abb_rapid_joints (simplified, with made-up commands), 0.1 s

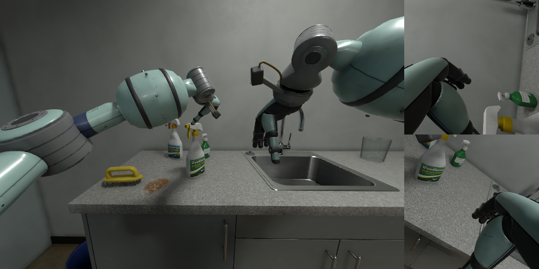R joints 127 40 -82 105 91 -97 66, 487 -139 238, 0 0 -100, 100 0 0, 96, tips 15 -12 123, 21 106 124, 4 106 125, -13 107 122. L joints 116 13 -82 73 48 -70 15, 713 26 307, 67 39 -63, -69 63 -35, 96, tips 15 12 123, 21 -106 124, 4 -106 125, -13 -107 122. Torso joints 258. Camera 140 4 348, 98 5 -20, 5 -100 0
T_ROB_R: MoveAbsJ [126.6,39.7,-82.0,105.4,90.9,-97.5,65.7], v10, fine, tool0;
T_ROB_R: g_MoveTo 96.0;
T_ROB_R: Set_thumb [14.9,-12.0,123.1];
T_ROB_R: Set_index [21.1,105.6,124.2];
T_ROB_R: Set_middle [3.9,106.3,125.3];
T_ROB_R: Set_ring [-12.6,106.7,121.6];
T_ROB_L: MoveAbsJ [116.1,13.3,-82.2,72.6,48.0,-69.8,14.6], v10, fine, tool0;
T_ROB_L: g_MoveTo 96.0;
T_ROB_L: Set_thumb [15.2,12.5,122.7];
T_ROB_L: Set_index [21.0,-106.0,124.1];
T_ROB_L: Set_middle [3.7,-106.4,125.2];
T_ROB_L: Set_ring [-12.6,-106.6,121.7];
Set_torso [257.6];

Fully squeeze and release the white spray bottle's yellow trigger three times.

Stop;
